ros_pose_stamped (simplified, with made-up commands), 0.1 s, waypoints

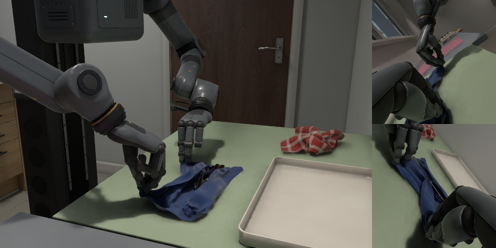R 330 -271 42, 0 0 -100, 84 55 0, 0, tips 16 41 124, 24 48 123, 6 51 126, -14 43 56. L 341 -81 29, 7 -44 -89, -14 88 -45, 0, tips 15 -39 125, 24 -51 125, 6 -50 125, -14 -43 57. Base. Camera 641 -837 333, -36 90 -26, 93 37 0
right_pose: {position: {x: 0.3298, y: -0.2715, z: 0.0423}, orientation: {x: 0.476, y: 0.880, z: -0.001, w: 0.000}}
right_gripper: {position: 0.0000}
right_thumb: {thumb_x: 0.0164, thumb_y: 0.0407, thumb_z: 0.1244}
right_index: {index_x: 0.0236, index_y: 0.0479, index_z: 0.1231}
right_middle: {middle_x: 0.0056, middle_y: 0.0508, middle_z: 0.1262}
right_ring: {ring_x: -0.0135, ring_y: 0.0427, ring_z: 0.0562}
left_pose: {position: {x: 0.3414, y: -0.0814, z: 0.0293}, orientation: {x: -0.078, y: 0.970, z: -0.231, w: 0.017}}
left_gripper: {position: 0.0000}
left_thumb: {thumb_x: 0.0154, thumb_y: -0.0388, thumb_z: 0.1247}
left_index: {index_x: 0.0238, index_y: -0.0514, index_z: 0.1252}
left_middle: {middle_x: 0.0056, middle_y: -0.0503, middle_z: 0.1246}
left_ring: {ring_x: -0.0136, ring_y: -0.0432, ring_z: 0.0566}
base: {forward: 0.0000, left: 0.0000, turn_left: 0.000}

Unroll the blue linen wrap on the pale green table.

right_pose: {position: {x: 0.3295, y: -0.2715, z: 0.0428}, orientation: {x: 0.476, y: 0.880, z: -0.001, w: 0.000}}
right_thumb: {thumb_x: 0.0234, thumb_y: 0.0817, thumb_z: 0.1018}
right_index: {index_x: 0.0228, index_y: 0.0325, index_z: 0.1149}
right_middle: {middle_x: 0.0056, middle_y: 0.0289, middle_z: 0.1127}
right_ring: {ring_x: -0.0132, ring_y: 0.0412, ring_z: 0.0575}
left_pose: {position: {x: 0.3414, y: -0.0815, z: 0.0297}, orientation: {x: -0.078, y: 0.970, z: -0.231, w: 0.017}}
left_thumb: {thumb_x: 0.0179, thumb_y: -0.0528, thumb_z: 0.1197}
left_index: {index_x: 0.0234, index_y: -0.0442, index_z: 0.1223}
left_middle: {middle_x: 0.0056, middle_y: -0.0474, middle_z: 0.1221}
left_ring: {ring_x: -0.0136, ring_y: -0.0427, ring_z: 0.0576}
base: {forward: 0.0000, left: 0.0000, turn_left: -0.001}
